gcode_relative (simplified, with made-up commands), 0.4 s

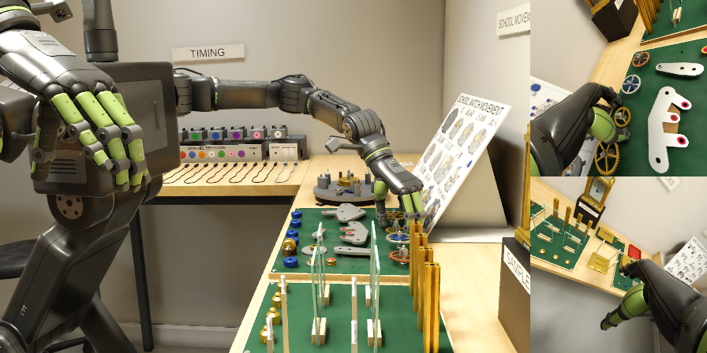R 350 -458 254, 0 0 -100, 100 0 0, 96, tips 15 -12 123, 21 106 124, 4 106 125, -13 107 122, -28 104 102. L 577 144 19, 2 -2 -100, -83 56 -2, 48, tips 15 -15 124, 24 -78 126, 6 -78 125, -10 -40 66, -21 -39 60. Base. Camera 683 -835 344, -36 91 -21, 93 35 -5

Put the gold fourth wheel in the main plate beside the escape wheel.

T2 G91 G1 X-0.1 Y0.1 Z-2.1 A0.0 B0.0 C0.0 S39.2
T2 M100 (thumb) -0.1 -4.6 0.0
T2 M100 (index) 0.0 4.8 0.0
T2 M100 (middle) 0.0 4.6 0.0
